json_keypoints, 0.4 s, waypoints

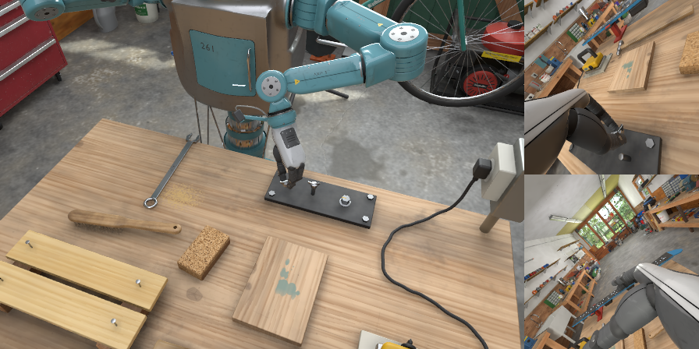R 449 -11 1339, 33 93 -14, 93 -35 -10, 96, tips 15 -12 123, 21 106 124, 4 106 125. L 470 301 931, 0 0 -100, -67 -75 0, 2, tips 18 -35 125, 16 -59 126, 6 -45 62. Camera 1059 448 1609, -64 -23 -74, -34 94 0
{"right": {"points": [408.7, -122.8, 1355.7, 394.7, 9.3, 1345.5, 502.8, -31.0, 1333.4], "thumb": [15.0, -12.0, 123.1], "index": [21.2, 105.6, 124.3], "middle": [4.0, 106.3, 125.3]}, "left": {"points": [470.0, 300.4, 1051.4, 462.7, 292.6, 931.3, 477.5, 309.2, 931.4], "thumb": [18.4, -34.5, 124.6], "index": [15.6, -58.9, 125.7], "middle": [6.4, -44.8, 62.4]}}

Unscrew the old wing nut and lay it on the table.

{"right": {"points": [408.8, -122.7, 1355.6, 394.7, 9.4, 1345.4, 502.8, -30.9, 1333.3]}, "left": {"points": [530.7, 300.4, 1019.1, 521.7, 296.9, 899.1, 540.2, 304.6, 899.1], "thumb": [17.9, -49.4, 119.6], "index": [18.0, -43.4, 119.9], "middle": [6.4, -44.8, 62.2]}}
